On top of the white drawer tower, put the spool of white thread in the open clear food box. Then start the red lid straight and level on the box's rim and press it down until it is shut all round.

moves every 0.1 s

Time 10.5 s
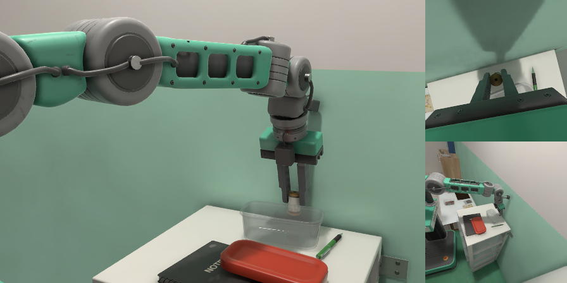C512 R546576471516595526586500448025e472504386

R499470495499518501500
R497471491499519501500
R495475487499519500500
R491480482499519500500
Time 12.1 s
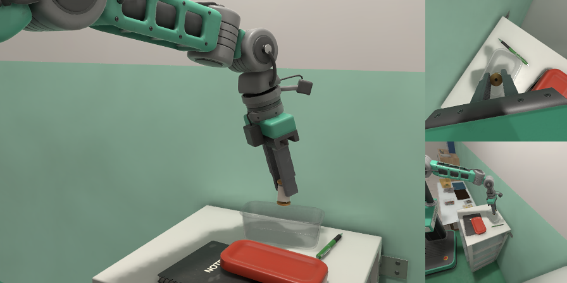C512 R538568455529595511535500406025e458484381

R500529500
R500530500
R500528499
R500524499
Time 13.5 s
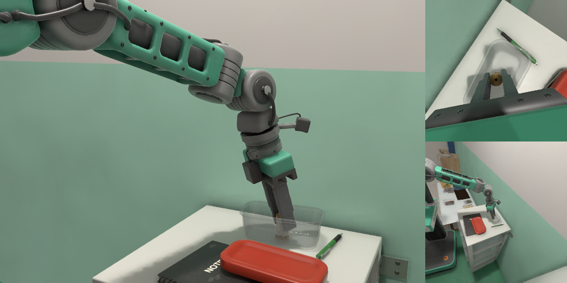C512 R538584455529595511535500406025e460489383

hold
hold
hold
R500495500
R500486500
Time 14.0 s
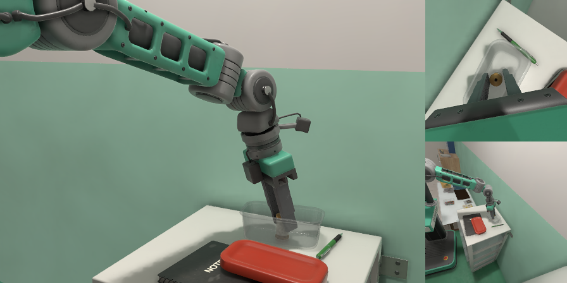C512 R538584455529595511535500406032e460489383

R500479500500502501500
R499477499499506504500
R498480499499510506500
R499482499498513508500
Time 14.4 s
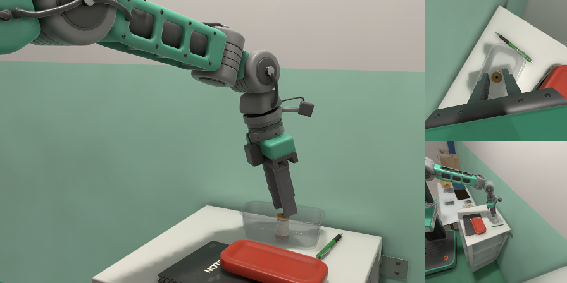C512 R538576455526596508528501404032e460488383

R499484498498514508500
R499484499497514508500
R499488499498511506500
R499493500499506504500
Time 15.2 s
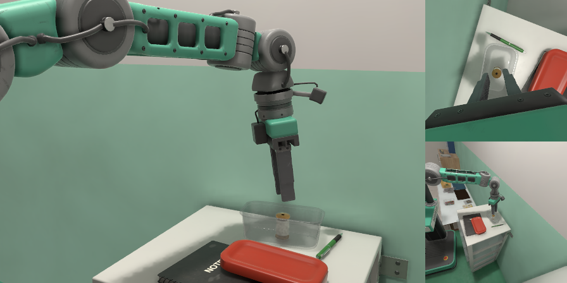C512 R538570454515599502510500400032e464494387

R493502473501511502540
R490502458501517503540
R489503452501520504540
R488504450501521505540
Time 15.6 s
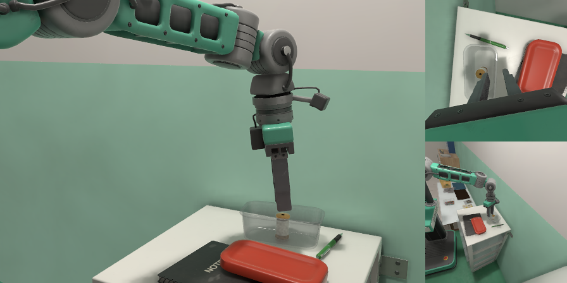C512 R535570444513599500494501400032e461484378

R488504450501521505540
R488503451501520505540
R489504454500519504540
R491503462500516504540
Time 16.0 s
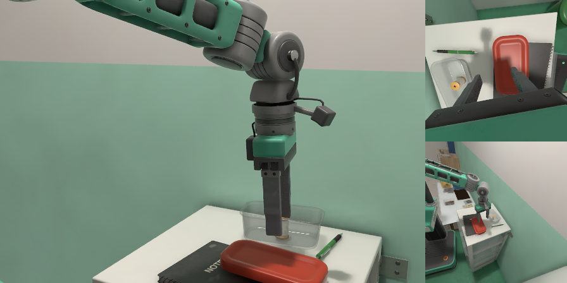C512 R530572423507600499464502407072e457476367

R493502471500512503538
R496501483500507502500
hold
hold
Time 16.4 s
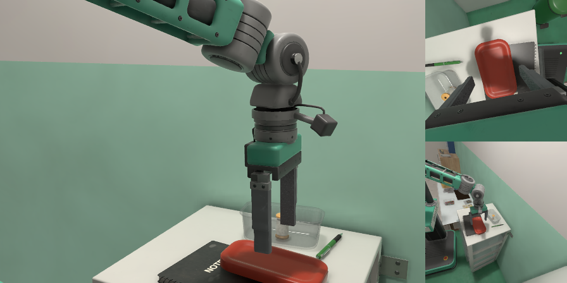C512 R528573415504600499454501411108e456473363

hold
hold
R500511500
R499522500
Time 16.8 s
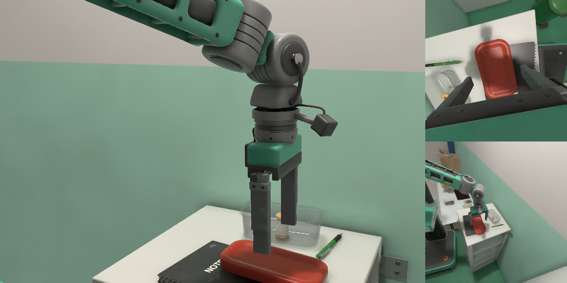C512 R528573415504600499454501411110e456474363

R498530500
R499528501
R499523501
R499517500
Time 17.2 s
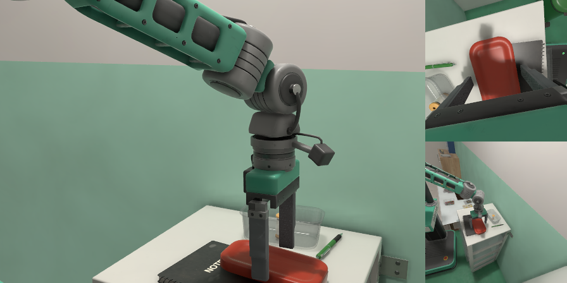C512 R528584415503600499454500411110e458477365

R499509500
hold
hold
hold
R500500500500500500460
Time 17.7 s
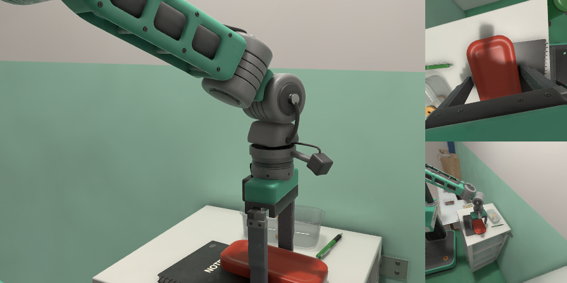C512 R527587415504600499454501411110e459478365

hold
hold
hold
hold
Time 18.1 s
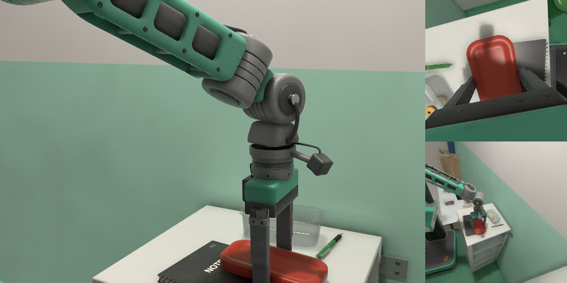C512 R527587415504600499454501411093e459478365

hold
R500493500
R500482500
R501468502500499499500
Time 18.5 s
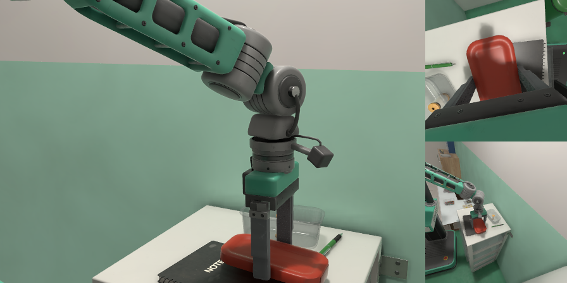C512 R528582415504600499454501411092e458477365

R501458505500497498500
R504459516500496497500
R508469533501495496500
R511483547501496496500
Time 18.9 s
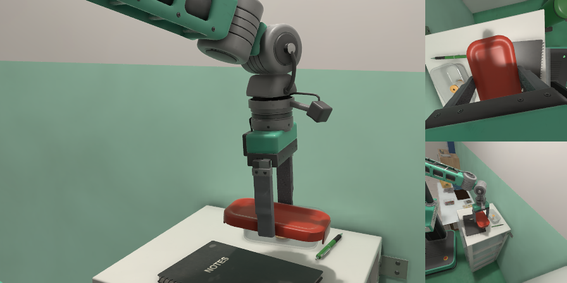C512 R529569421507600500458503409092e455474365

R512493554501496496500
R511498553502496496500
R511501550502496496500
R510502545502496496500
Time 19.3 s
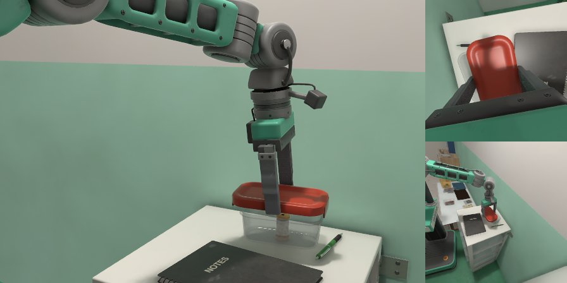C512 R533568441512599501463506407092e460483377

R509504538502496496500
R507506528
R504509518
R503508510
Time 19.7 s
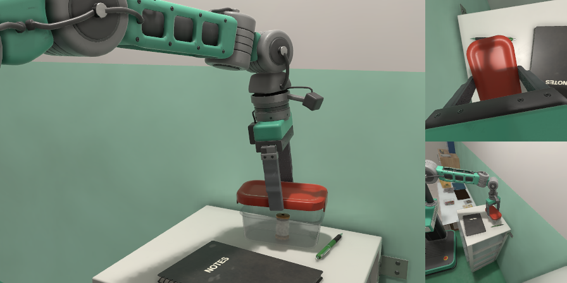C512 R536571453515599503466508406092e462491384

R501505504
hold
hold
hold
R500501499
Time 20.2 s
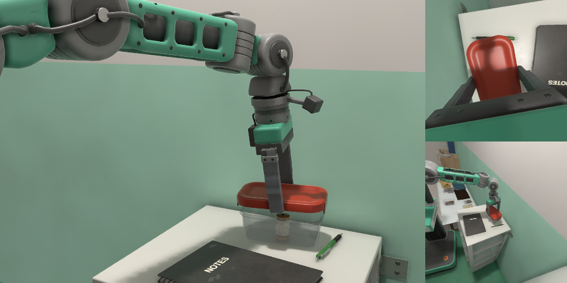C512 R536571454515599504467509406092e463492385

R500503499
R500505500
R499506500500499501500
R499506500
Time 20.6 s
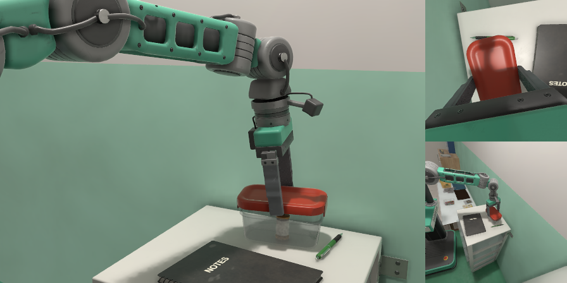C512 R536573454515599504467508406092e463493385

R501505499
R502503499
R502503499
R500503499
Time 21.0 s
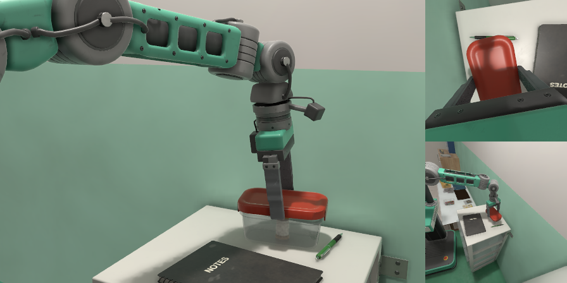C512 R537574454514599504467508406092e464493385

R499503500
R498502501
R498502501
R499503500
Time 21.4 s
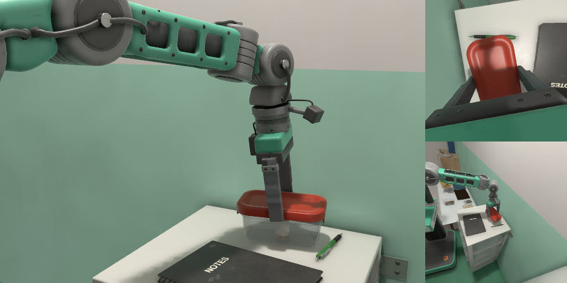C512 R536576454514599504467508406092e463494385

R501502499
R503501499
R503500502
R503500504
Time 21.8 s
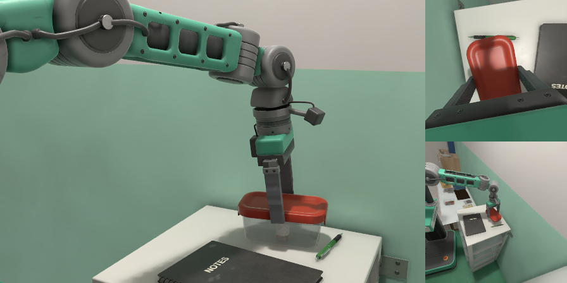C512 R537576454514599504467508406092e464494385

R502500504499500501500
R502501503498500502500
R502501503497500502500
R501502502497500502500
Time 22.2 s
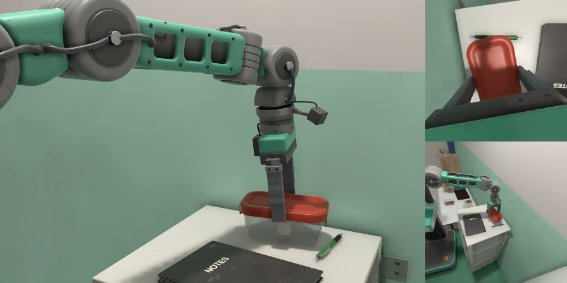C512 R538577455512599501467505406092e466499388

R501502502497500502500
R501502502498500502500
R500503502498500502500
R499502500498500501500
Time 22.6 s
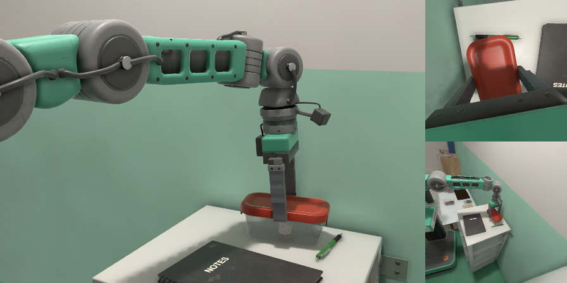C512 R538578456509600498467502406092e467506392

hold
R499501499
hold
R500500500
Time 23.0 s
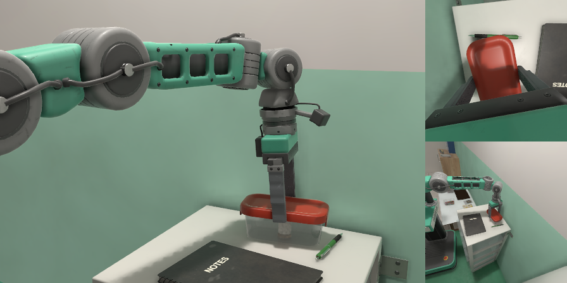C512 R538578456509600497467500406092e467507393

hold
hold
hold
R500502500
R500505500
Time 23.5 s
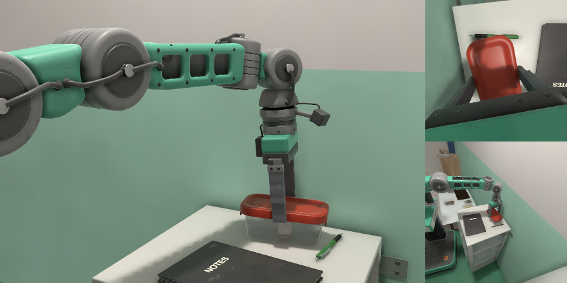C512 R538578456509600497467500406092e467507393

R500509500e502510503
R500511500
R500515500500500501500
R500519500
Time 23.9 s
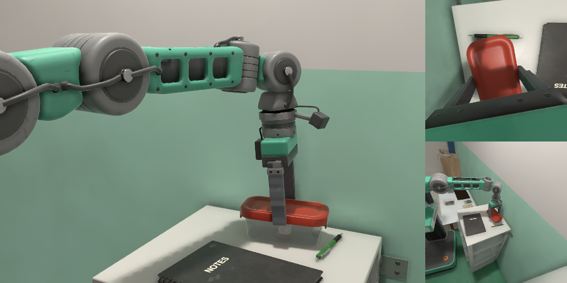C512 R538579456510599498467501406092e467509393

R500523500
R500526500
R500528500
R500529500
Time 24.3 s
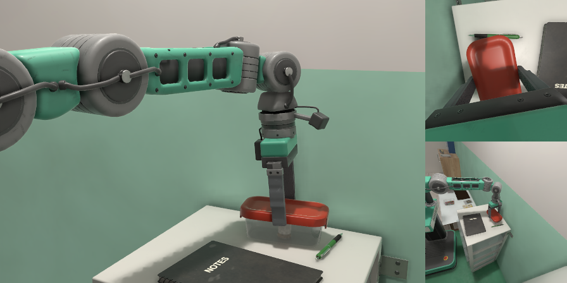C512 R538579456510599498467502406093e467509393

hold
hold
R500515499
R500503500498500502515
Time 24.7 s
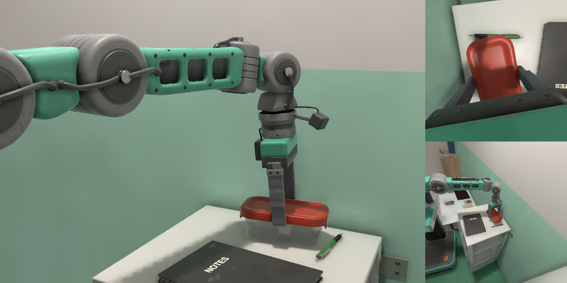C512 R538579456510599499467502406093e467509393

R500501500
R500500500
hold
hold
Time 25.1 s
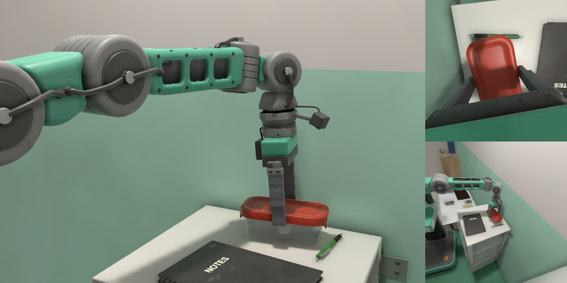C512 R538579456509600497467500406101e468510394

hold
hold
hold
Re501493497
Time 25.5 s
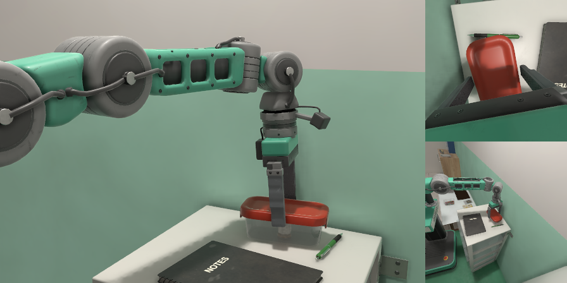C512 R538579456509600497467500406108e468510394

R500498500
R500488499
R497477498
R492465494
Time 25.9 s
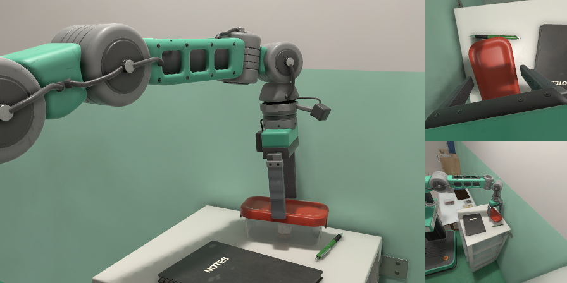C512 R538574456509600497467500406108e467506393

R487459489
R482460483e485444480
R478468480
R477475479
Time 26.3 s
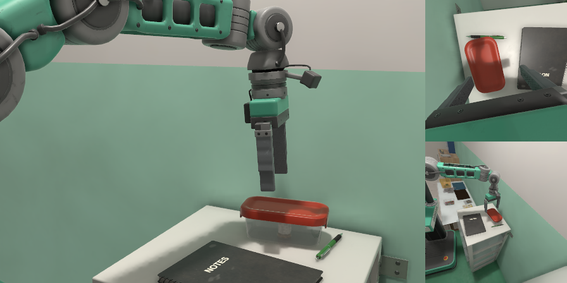C512 R531560449509600497467500406108e462488387

R481480484
R489488490
R495495495
hold
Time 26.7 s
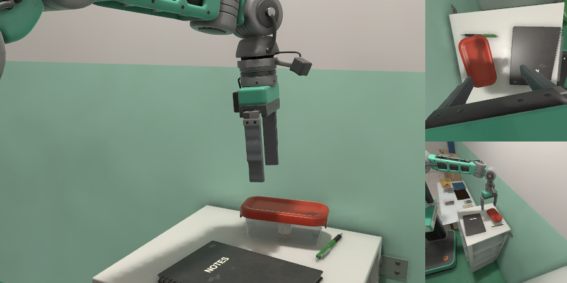C512 R527556446509600497467500406108e458478381

hold
hold
hold
hold
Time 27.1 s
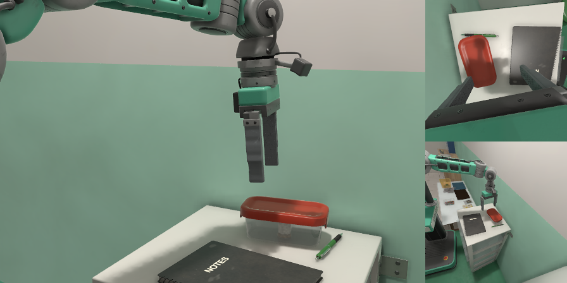C512 R527556446509600497467500406108e458479382

hold
hold
hold
hold
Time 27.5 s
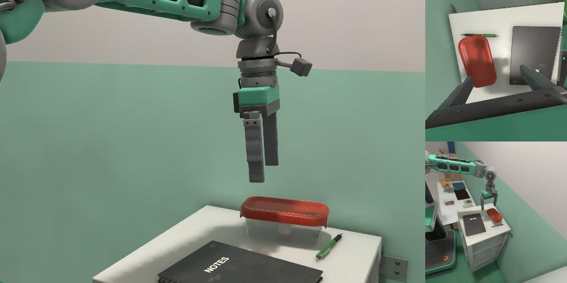C512 R527556446509600497467500406108e458479382

done
